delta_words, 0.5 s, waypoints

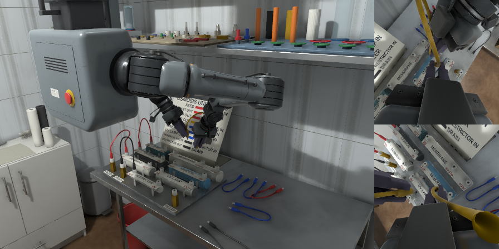R 30 548 1208, -30 85 43, 94 18 30, 11. L -25 495 1211, 54 83 -16, -28 0 -96, 12. Base. Camera 1615, -1 35 94, 100 3 0

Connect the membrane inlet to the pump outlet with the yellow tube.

R right 2 near 2 tipaway 0 close 11 L right 2 near 2 tipaway 0 close 12 B500510500
